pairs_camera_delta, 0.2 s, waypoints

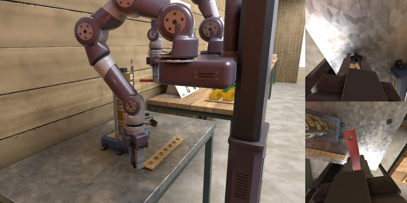R 17 -116 1156, 2 97 25, 10 -25 96, 25. L -58 224 811, 3 97 25, -54 -20 82, 33. Base. Camera 1210, -2 -97 -24

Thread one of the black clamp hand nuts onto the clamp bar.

R: position x=+9 y=-37 z=-96 rotation rx=-0.6 ry=-7.6 rz=-2.1 grip=-12 | L: position x=-8 y=-80 z=-8 rotation rx=-0.1 ry=-8.3 rz=-1.8 grip=-11 | base forward=+0 left=+0 turn_left=+0.0
